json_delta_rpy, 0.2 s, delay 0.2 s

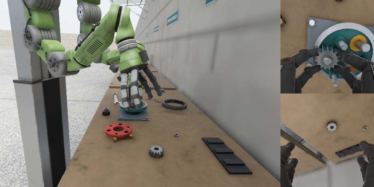R 543 -349 194, 39 -13 -91, 30 95 -1, 126, tips 19 -72 147, 18 72 147, -18 72 147, -18 -72 147. L 441 -42 74, 0 0 -100, -37 93 0, 32, tips 19 24 146, 18 -24 146, -18 -19 146, -18 20 146. Base. Camera 628 -853 346, -19 95 -26, 98 21 5

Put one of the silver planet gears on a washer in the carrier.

{"right": {"position": {"x": 10.9, "y": -0.4, "z": -29.3}, "rotation": {"roll": 5.3, "pitch": 4.0, "yaw": -11.9}, "grip": 0.74, "thumb": {"thumb_x": 0.0, "thumb_y": 3.1, "thumb_z": 0.5}, "index": {"index_x": 0.0, "index_y": -8.5, "index_z": 0.2}, "middle": {"middle_x": 0.0, "middle_y": -8.8, "middle_z": 0.2}, "ring": {"ring_x": 0.0, "ring_y": 8.8, "ring_z": 0.2}}, "left": {"grip": 0.30, "thumb": {"thumb_x": 0.3, "thumb_y": 1.4, "thumb_z": 0.2}, "index": {"index_x": 0.0, "index_y": -2.4, "index_z": 0.4}, "middle": {"middle_x": 0.0, "middle_y": -1.5, "middle_z": 0.5}, "ring": {"ring_x": 0.0, "ring_y": 1.6, "ring_z": 0.5}}}
